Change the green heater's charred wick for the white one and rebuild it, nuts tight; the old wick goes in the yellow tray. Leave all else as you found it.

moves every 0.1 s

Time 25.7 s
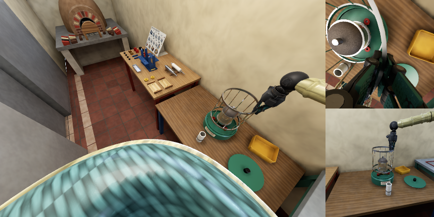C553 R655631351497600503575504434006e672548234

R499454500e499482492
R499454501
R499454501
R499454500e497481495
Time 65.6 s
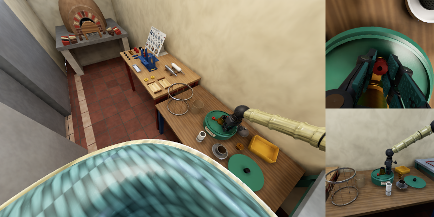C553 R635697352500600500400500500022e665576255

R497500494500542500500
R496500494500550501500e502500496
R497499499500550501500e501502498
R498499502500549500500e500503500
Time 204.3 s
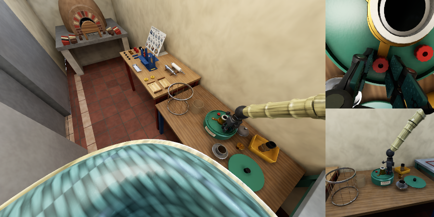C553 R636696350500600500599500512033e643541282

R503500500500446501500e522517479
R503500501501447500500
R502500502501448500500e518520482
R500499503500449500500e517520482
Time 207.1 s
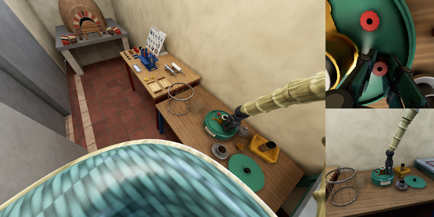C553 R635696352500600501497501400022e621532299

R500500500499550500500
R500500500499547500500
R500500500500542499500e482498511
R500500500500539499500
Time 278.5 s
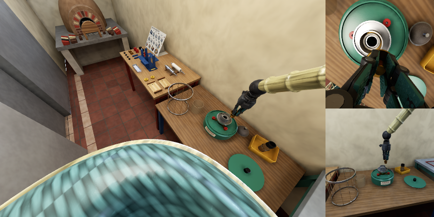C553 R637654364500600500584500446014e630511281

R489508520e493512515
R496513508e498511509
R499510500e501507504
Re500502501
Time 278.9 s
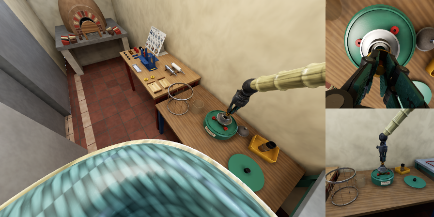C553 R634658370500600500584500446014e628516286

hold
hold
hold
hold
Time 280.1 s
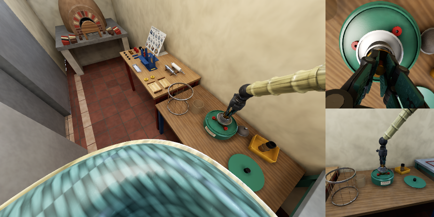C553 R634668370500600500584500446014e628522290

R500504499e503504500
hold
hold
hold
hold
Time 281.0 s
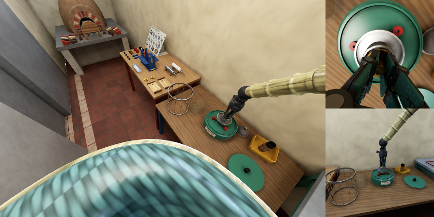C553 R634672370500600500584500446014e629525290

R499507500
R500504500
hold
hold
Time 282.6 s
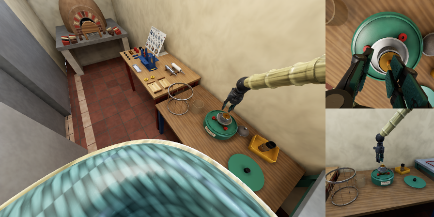C553 R628661379500600500584500446034e624519291

R472523539e480531530
R472528536e479536530
R473528535e478536528
R473528536e477538526
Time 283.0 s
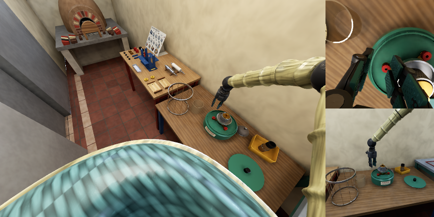C553 R616672395500600499584500446034e615534304

R473528537e476540525
R474526534e477539521
R477523531e478537518
R482518523e483529512
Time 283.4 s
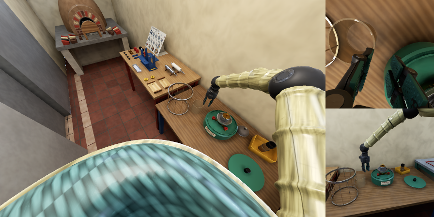C553 R605683409500600499584500446034e605552313

R488511516
R494506507
hold
hold
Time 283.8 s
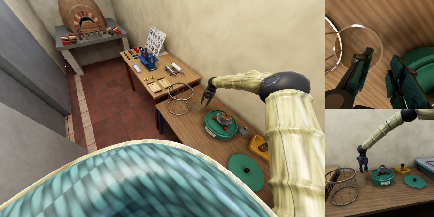C553 R603685412500600500584500446034e602557316

hold
R500507501500500500497
R500515501
R499522501
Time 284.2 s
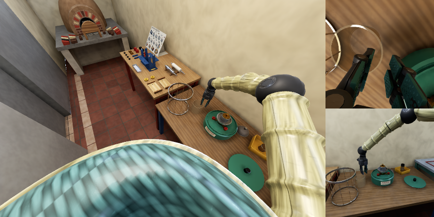C553 R603690413500600500584500446031e601560316

R500525501
R499526500
R500522500
R500516500
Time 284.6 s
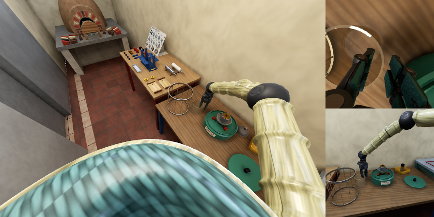C553 R603700413500600499584500446031e600570317

R499511499
R500505500
hold
hold
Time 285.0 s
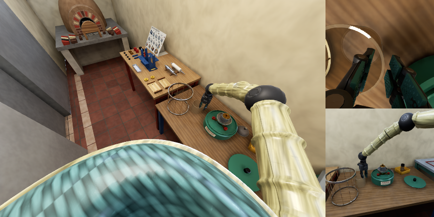C553 R603703413500600500584500446031e599573317

R499500500500500500469
hold
hold
hold
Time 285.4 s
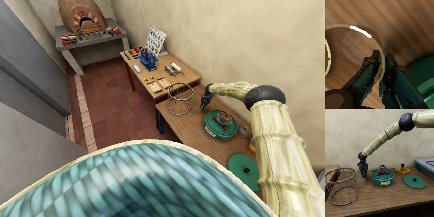C553 R603703413500600500584500446009e599573317

hold
hold
R500490500
R501479499
R503465498
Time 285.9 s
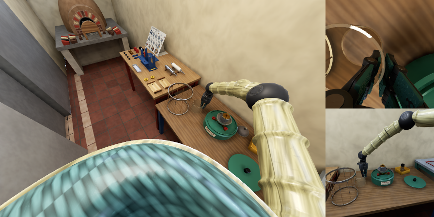C553 R603699412500600500584499446009e599569317

R505455495e512458492
R509451490e516454489
R514452484e518453486
R518456478e521453481
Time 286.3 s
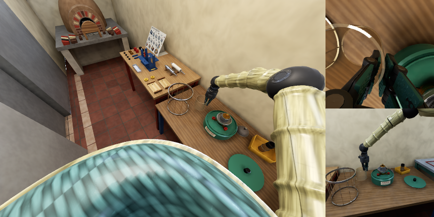C553 R607679408501600500585499447009e605549313

R522460474e522456478
R525464471e522459476
R527467469e523463475
R528467468e523464473
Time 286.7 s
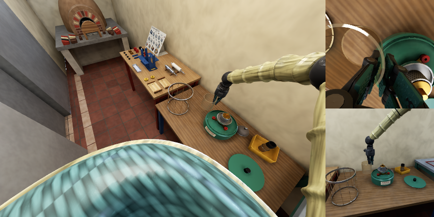C553 R617663396500600500584500446009e614530303

R528467468500501500500e521465472
R527468468e520468471
R527467468
R527467468
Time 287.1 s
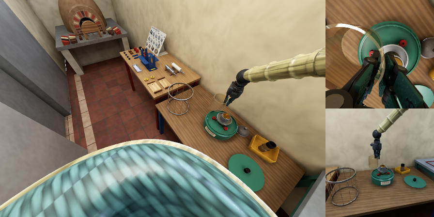C553 R629650382501600500584500446009e622515290

R527468468
R529471467
R528480467e520483468
R522503474
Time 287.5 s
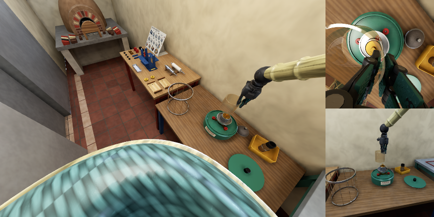C553 R641638368500600500584500446009e630504276

R514527484
R506538494
R501538499
R499529500
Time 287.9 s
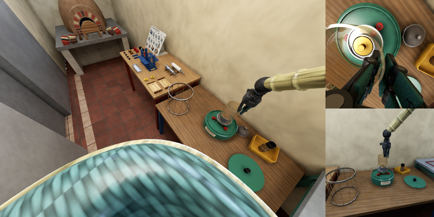C553 R644653363500600500584500446009e633512278

R500519499e505514505
R500509499
hold
hold
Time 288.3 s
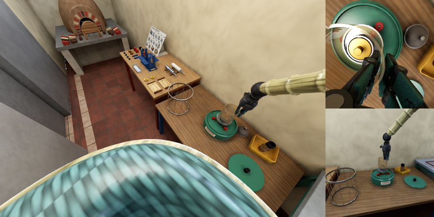C553 R644659363500600500584500446009e634516280

hold
hold
R499505499
R498512499
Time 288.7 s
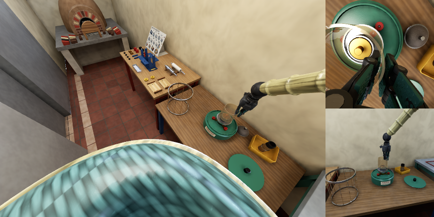C553 R644659363500600500584500446009e634516281

R498513500
R499510500
R499507500
R499506500
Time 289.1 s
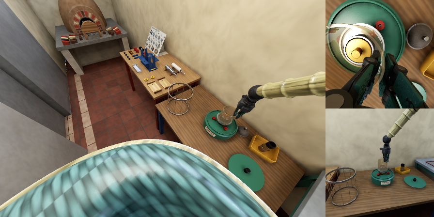C553 R644665363500600500584500446009e634519282

R499506500
R499506500
hold
hold
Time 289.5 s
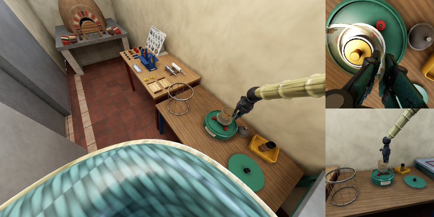C553 R644667363500600500584500446009e634521283

R500499499
hold
R500500500500500500520
hold
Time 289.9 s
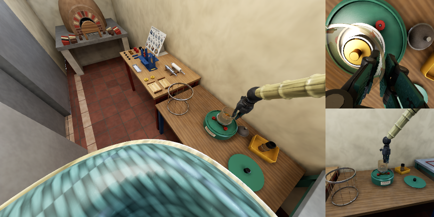C553 R644668363500600500584500446021e634521283

hold
hold
R500498500
R500490500
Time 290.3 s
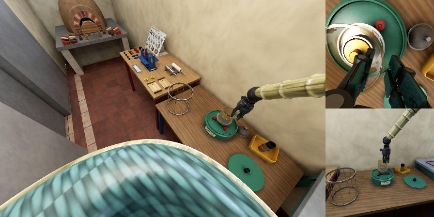C553 R644667363500600500584500446029e634521283

R499480500
R499471500e501483488
R501466500
R512466498
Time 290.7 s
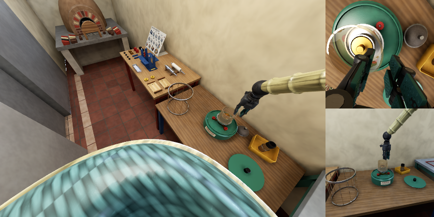C553 R645654363501600500584500446029e634514279

R523471497500500500504
R532497496
R538521496
R540535495
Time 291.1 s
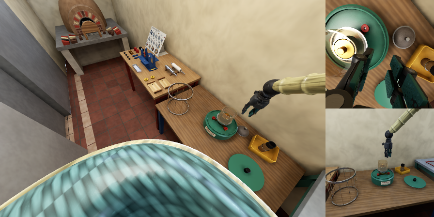C553 R659655361500600500584500446033e639515274

R539536495500500500504
R538535494e520537497
R538535495
R537538495
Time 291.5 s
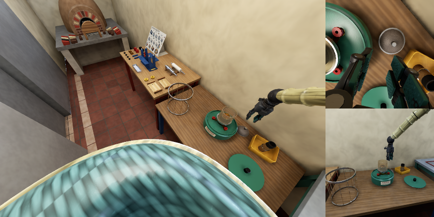C553 R676670359500600500584500446037e648532274

R535540496500500500503
R527540497
R517539498
R508532499e502528504
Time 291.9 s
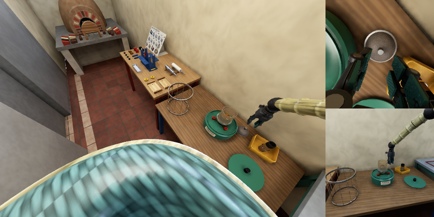C553 R686688357499600499584500446040e651549275

R503523500e502520501
R500511500
hold
hold
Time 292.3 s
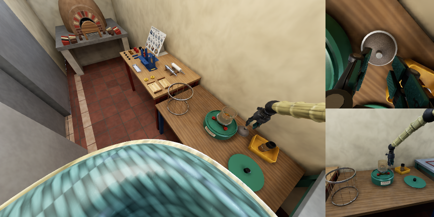C553 R687692357500600500584500446040e652555275

hold
hold
hold
R499507500500499500495
R499515501501499500494
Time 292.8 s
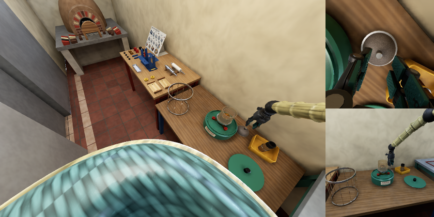C553 R687693357500600500584500446036e652556276

R499522501
R499525500
R499525500
R499523500
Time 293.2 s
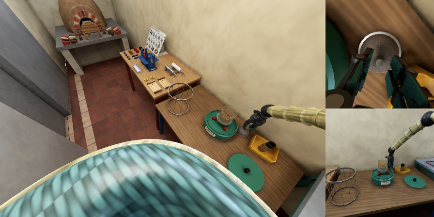C553 R687704357500600500584501446034e651564277

R499517501
R499511500
R500505500
hold
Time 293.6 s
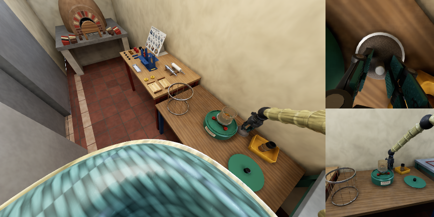C553 R687709358500600500585500447034e650569278

hold
R499500500500500500466
hold
hold
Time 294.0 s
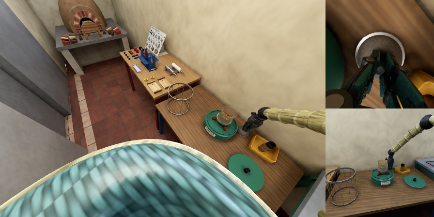C553 R687709358500600500585500447012e650569278

hold
hold
hold
R500489500
R500478500
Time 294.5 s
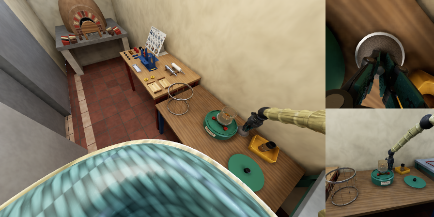C553 R686708357500600500584500447011e650567278

R501465500e504472493
R500456500e504466492
R500451500499500500500e502462491
R500451500e501464492
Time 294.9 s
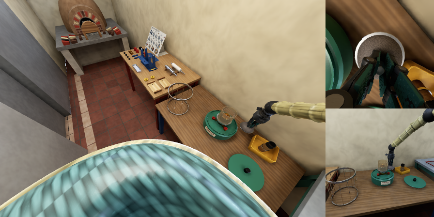C553 R687690358500600500584500446011e652553275

R500452500e500464490
R500449501e499463489
R497449500e498464489
R493448502e495463490
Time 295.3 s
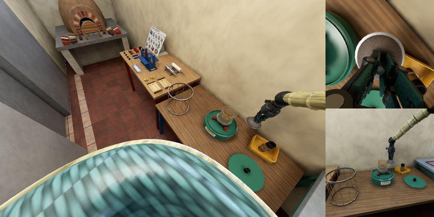C553 R686669358500600500584500446011e651537270

R485449504e492462492
R477454505e489464495
R467461507e485466499
R458470509e482470504
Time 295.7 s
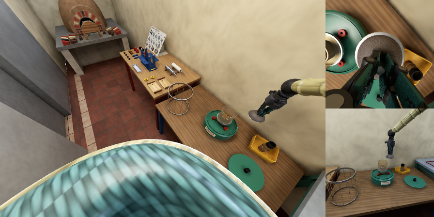C553 R677649360500600500584500446011e647520268

R452480511e480475509
R450488512e480480512
R449493512e479484514
R449495511500500500500e478485515
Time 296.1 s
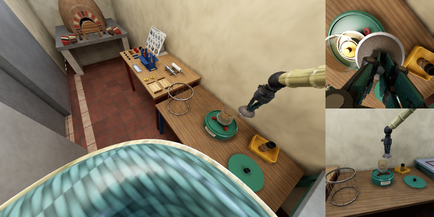C553 R655643365500600500584500446011e637511273

R451496510e478487514
R457496509
R467497507
R478497505
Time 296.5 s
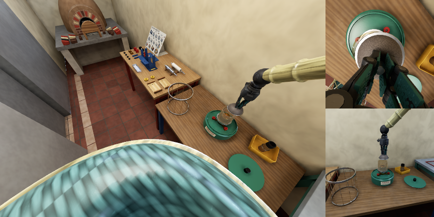C553 R637641369501600500584499446011e628505278

R489499502
hold
R500500500
hold
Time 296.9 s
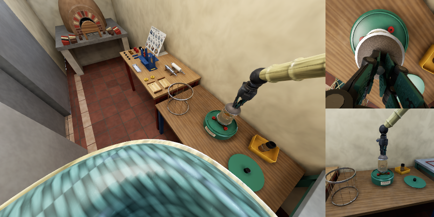C553 R634641370500600500584500446011e627505279

R499500500
R498506500
R498512501
R499513501
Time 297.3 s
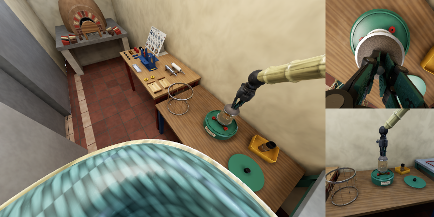C553 R634644370500600500584500446011e627506281

R499511501
R499509500
R499507500
R499507500
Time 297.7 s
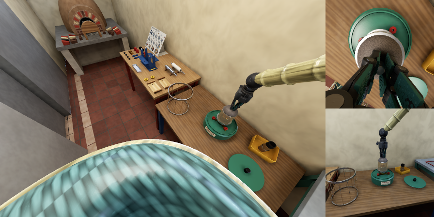C553 R633648370500600500584500446011e627509283

R500507500
hold
hold
hold
R500501500500500500523
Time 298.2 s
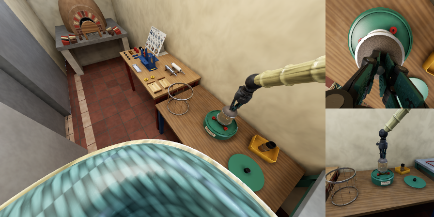C553 R633650370500600500584500446011e627510283

hold
hold
hold
R499494500e502498497
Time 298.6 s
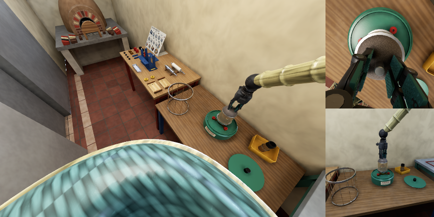C553 R633650370500600500584500446034e627510283

R499485500e501492494
R499475500e499486491
R498468501e497482490
R489471507500501500500e491485497
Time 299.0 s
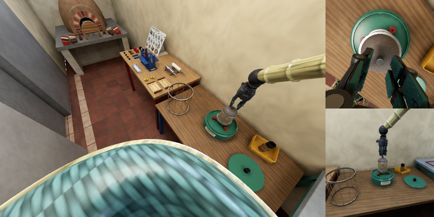C553 R633641370500600500584500446034e627505280

R474485517500502500500e483493510
R462499524499502500500e477502521
R458508528499502500500e474508527
R458512527500503500500e474511528
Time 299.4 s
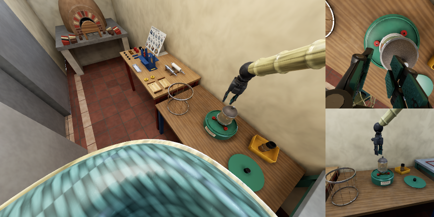C553 R619638379500600500583500444034e618504287

R458513526501503500500e474512527
R458513526501502500503e474514526
R457513527500502500503
R458512527500503500500
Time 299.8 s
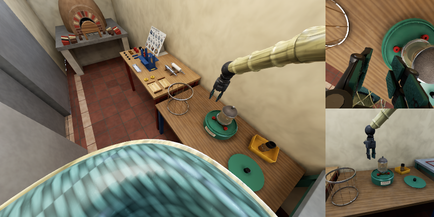C553 R600644391500600500580500441037e605510299

R458513527500503500500
R458512526501503500500
R459512526501502500500e482523519
R460512525501502500500e494530516
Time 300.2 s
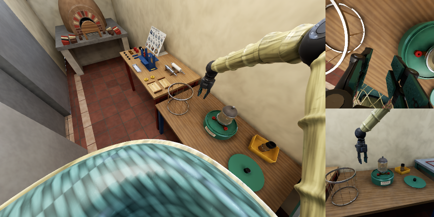C553 R582649403500600500578499437037e594519309

R464512524501502500500e498533514
R470509519501502501500e500529511
R477506514e503523507
R487503508500501500500e502515504
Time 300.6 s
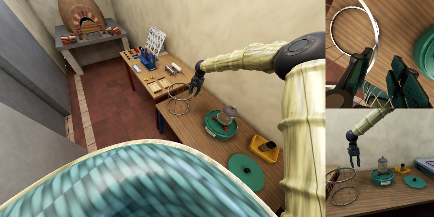C553 R569653412500600500576500435037e593532314

hold
hold
hold
hold
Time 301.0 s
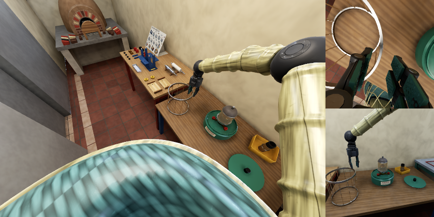C553 R568654413500600500576500435037e593533315

R500507500500500500496
R499515500500500500495
R499522500
R499524501e500517504
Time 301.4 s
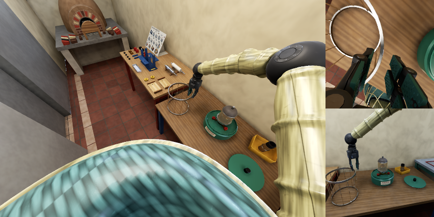C553 R568659413500600499576500435032e592537316

R499524500e506522503
R500521500e510523501
R500517500501500500500e506516501
R500512500e502509501
